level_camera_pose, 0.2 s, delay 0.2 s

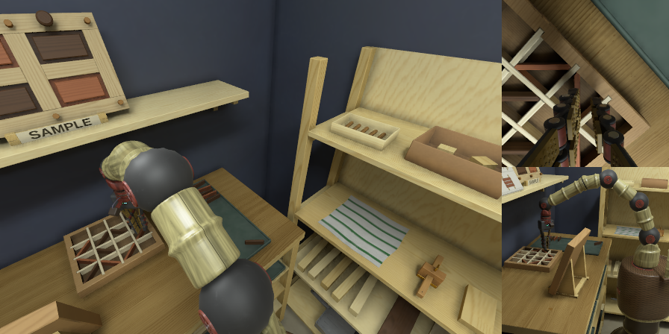R -416 698 576, 1 100 1, 100 -1 -2, 13. Base. Camera 771, 0 59 81, 100 0 0
R396675394501600501600499498013 B500500500

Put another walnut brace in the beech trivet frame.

R422673393500600500593500536013
